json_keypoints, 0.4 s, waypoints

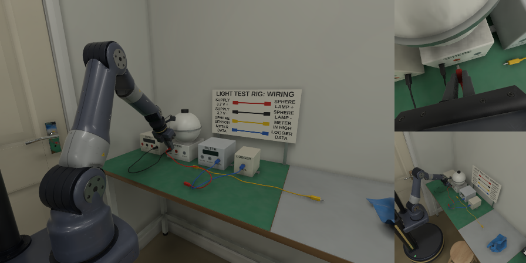R 592 137 93, 50 0 -87, 0 -100 0, 12. Base. Camera -133 -486 412, 82 51 -24, 53 -85 -2
{"arm": {"points": [532.1, 136.5, 196.8, 592.0, 152.6, 92.9, 592.0, 120.8, 92.8]}, "base": [0.0, 0.0, 0.000]}

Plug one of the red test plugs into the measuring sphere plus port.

{"arm": {"points": [540.1, 139.6, 164.0, 600.2, 149.9, 60.1, 600.2, 129.9, 60.0]}, "base": [0.0, 0.1, 0.000]}
